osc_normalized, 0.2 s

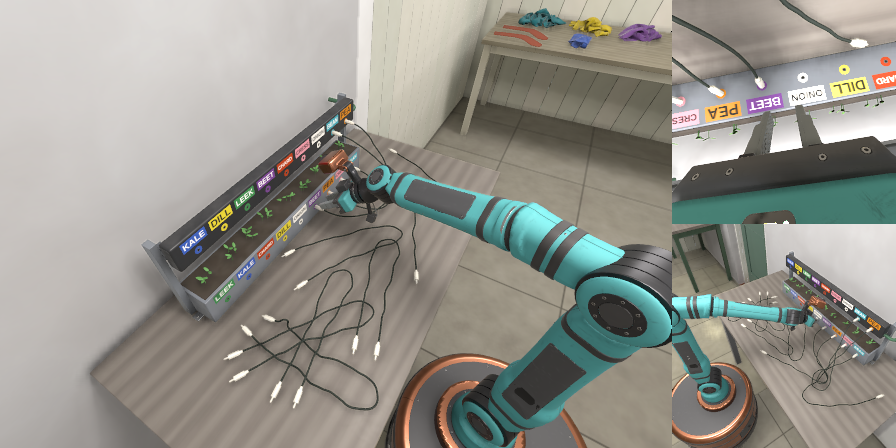R 741 11 120, 75 31 -58, -38 92 0, 32. Camera 128 497 833, 53 -45 -72, -66 -75 -2

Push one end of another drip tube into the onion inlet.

[-0.118, 0.225, 0.110, 0.060, -0.133, 0.083, 0.41]
